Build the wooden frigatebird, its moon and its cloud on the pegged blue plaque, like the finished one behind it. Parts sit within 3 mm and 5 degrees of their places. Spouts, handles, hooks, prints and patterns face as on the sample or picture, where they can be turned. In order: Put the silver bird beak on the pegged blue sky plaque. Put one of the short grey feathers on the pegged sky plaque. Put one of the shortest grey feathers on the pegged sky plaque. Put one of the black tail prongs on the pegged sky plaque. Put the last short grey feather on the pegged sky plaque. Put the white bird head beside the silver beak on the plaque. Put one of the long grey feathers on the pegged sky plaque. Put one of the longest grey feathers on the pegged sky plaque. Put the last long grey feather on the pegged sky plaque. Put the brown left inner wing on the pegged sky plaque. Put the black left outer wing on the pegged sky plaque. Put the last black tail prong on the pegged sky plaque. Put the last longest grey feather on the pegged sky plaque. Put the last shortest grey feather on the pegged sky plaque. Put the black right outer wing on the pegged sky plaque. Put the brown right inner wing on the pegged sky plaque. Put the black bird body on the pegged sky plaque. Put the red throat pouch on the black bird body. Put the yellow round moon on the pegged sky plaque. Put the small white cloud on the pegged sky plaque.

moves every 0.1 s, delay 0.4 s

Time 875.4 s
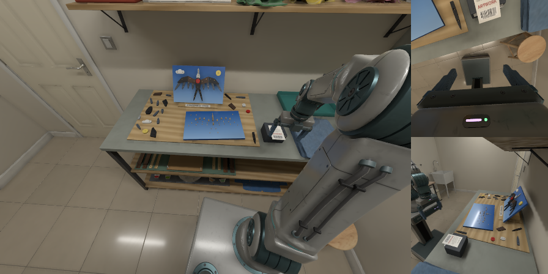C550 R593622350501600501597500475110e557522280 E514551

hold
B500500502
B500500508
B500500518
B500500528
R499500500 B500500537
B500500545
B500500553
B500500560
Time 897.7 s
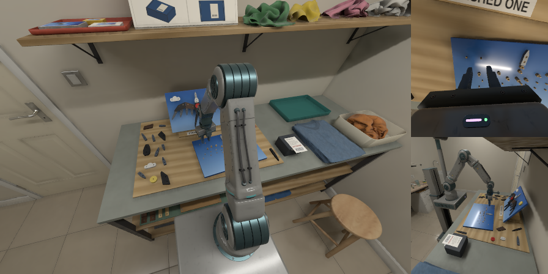C547 R500661390501600501588499547032e519540331 E486547

R443500467500490500500
R444501468500491500500
R443502468500491500500
R443503468500491500500
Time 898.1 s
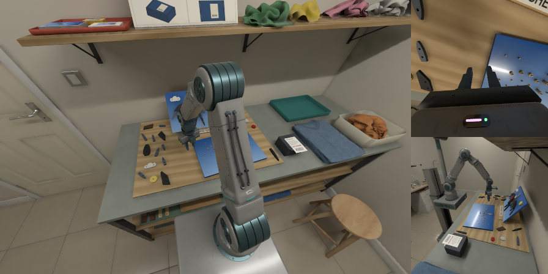C547 R477660377501600500581499558032e510537325 E486547

R444504468500491501500
R443505468500491501500
R443507468499490500500
R444509468499490500500
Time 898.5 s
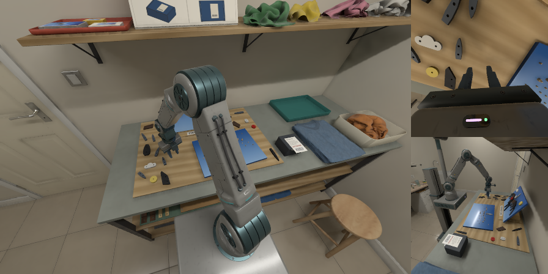C547 R455660364501600500573499568032e499538321 E486547

R448512471500492500500
R456514474500493501500
R468514481500495501500
R482513490500497501500
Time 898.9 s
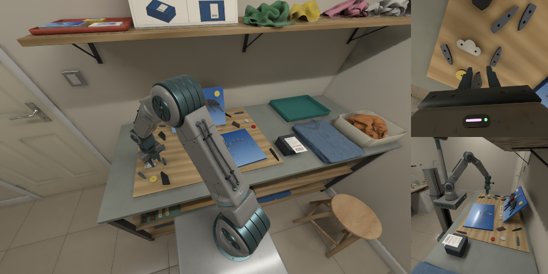C547 R432663351501600500563500577032e487542318 E486547

R493509497
R498504499
hold
hold
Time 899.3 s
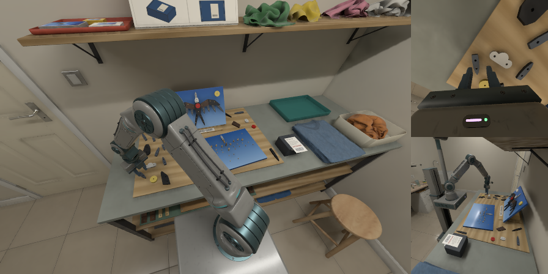C547 R416668342500600500556500583032e476549316 E486547

hold
hold
R500504500
R499508500
R499511500
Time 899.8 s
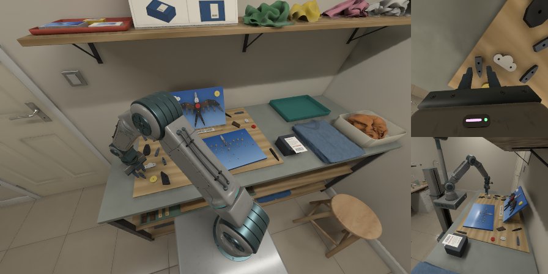C547 R414670341500600500556500583032e474551316 E486547

R499510500
R500507500
R500504500
hold
hold
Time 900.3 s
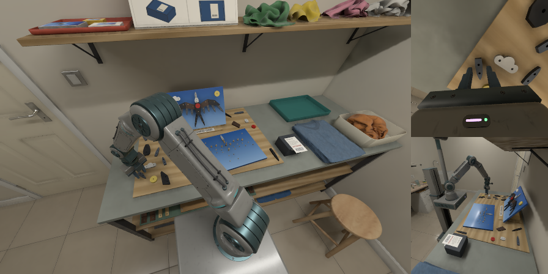C547 R414672341500600500556500583032e473552316 E486547

R500500500500499500468
hold
hold
hold
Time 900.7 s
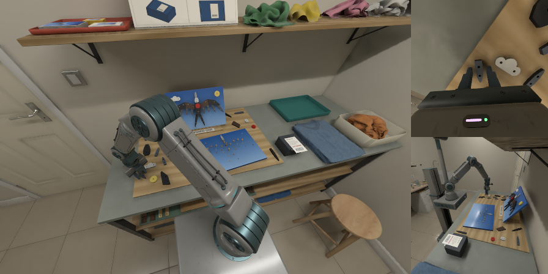C547 R414674341500600500556500583032e472553317 E486547

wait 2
R501495500
R503489500500501500500
R512481504500503500500
R525476509500505500500
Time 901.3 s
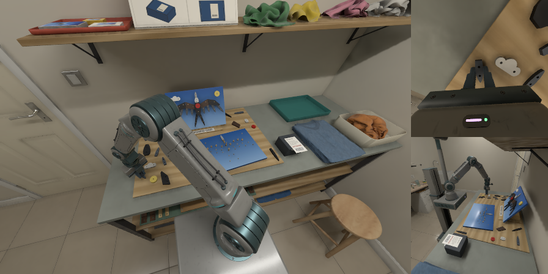C547 R414674341500600500555500583017e472554317 E486547

R541476516500509500500
R555480520500512500500
R562486523500514500500
R564489523500514499500
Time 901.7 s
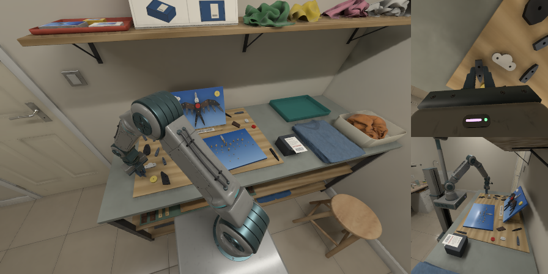C547 R417669342500600500558500582017e474551316 E486547

R564492523500514499500
R564494523500513499500
R564496524500514500500
R564498524499514500500
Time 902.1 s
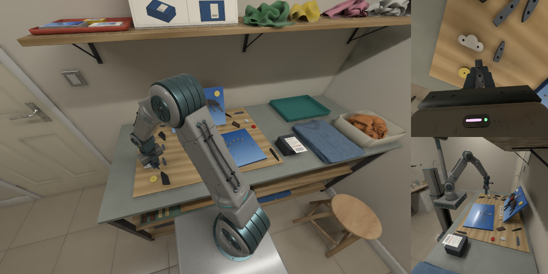C547 R439662350499600500570500571017e487541316 E486547

R564499523500514500500
R564500523500514500500
R564501523500514499500
R564503524500514499500
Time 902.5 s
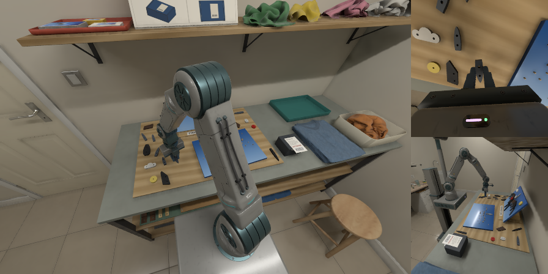C547 R461660358500600500581500559017e501535316 E486547

R563505524500513500500
R562507523500513500500
R556510521500512500500
R547513517500510499500
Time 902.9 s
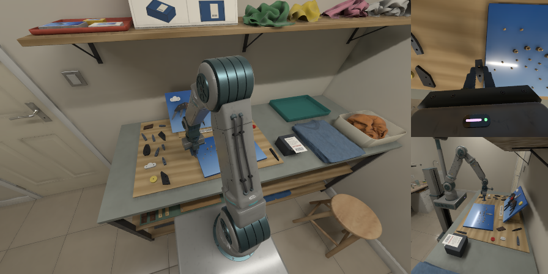C547 R490660369500600500592500540017e512533318 E486547

R531513511500507500500
R516511506500504500500
hold
R501502501
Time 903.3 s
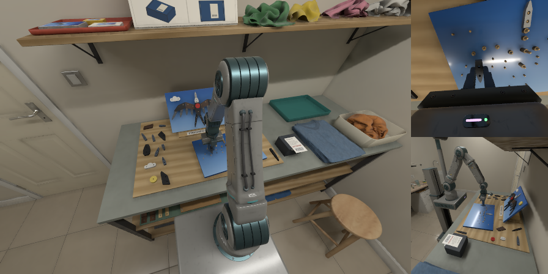C547 R514663377500600500597500523017e521534324 E486547

hold
hold
hold
R499502499
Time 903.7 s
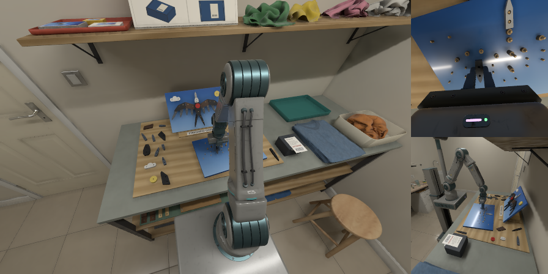C547 R520667379500600500598500518017e525537328 E486547

R500504500500499500500
R500506500
R500506500
R500508500
R500509500
R500508500
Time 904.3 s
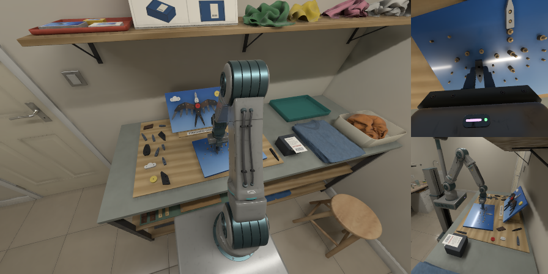C547 R520668379500600500598500519017e525537329 E486547

R500505500
R500503500
R500501500
hold
